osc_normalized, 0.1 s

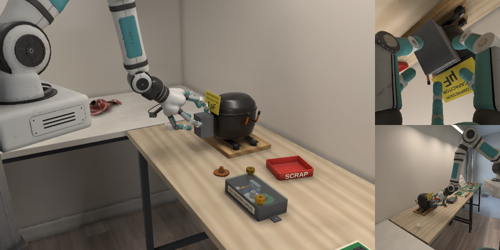R 628 5 139, 74 -26 -62, 58 -22 78, 77, tips 0 -46 147, 45 -15 147, 27 38 147, -27 38 147, -45 -14 147. Base. Camera -208 -804 550, 65 67 -36, 71 -71 -3

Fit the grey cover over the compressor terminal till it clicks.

[-0.082, 0.033, 0.037, 0.004, 0.061, 0.001, 0.02, 0.000, 0.000, 0.000, 0.000, 0.000, 0.000, 0.000, 0.000, 0.000, 0.000, 0.000, 0.000, 0.000, 0.000, 0.000, 0.000, 0.000, 0.000]
